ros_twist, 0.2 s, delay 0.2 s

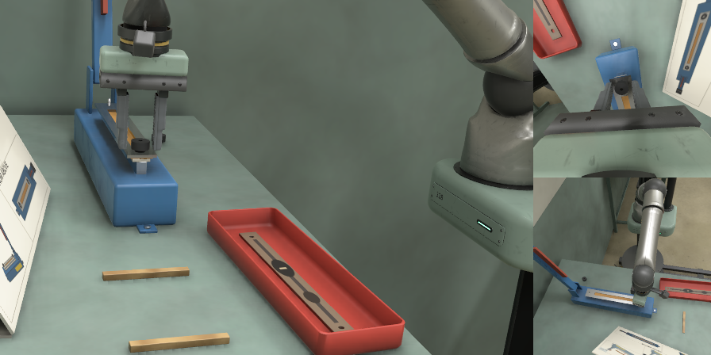R 690 85 105, 0 0 -100, 99 -12 0, 34. Camera 916 1164 422, -34 -89 -31, -94 33 9

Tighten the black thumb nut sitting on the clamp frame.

twist: {linear: {x: -0.001, y: -0.002, z: 0.003}, angular: {x: 0.00, y: 0.00, z: 2.04}}
gripper: {position: 0.034}
